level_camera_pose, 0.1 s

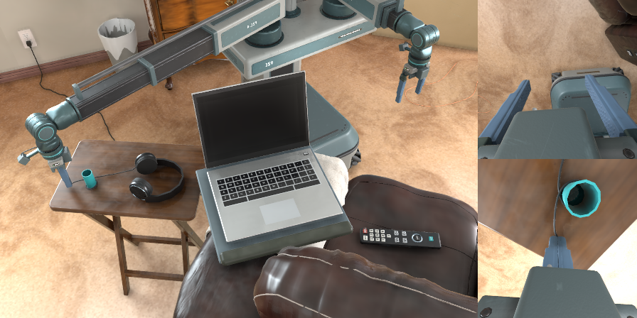R -587 1099 923, 0 100 0, 36 0 -93, 0. L 550 1098 1280, 0 100 0, -88 0 -48, 80. Camera 1734, -4 74 67, 100 5 0
R353775481500600500536500407000 L637775570500600500412500452080

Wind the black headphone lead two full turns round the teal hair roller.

hold
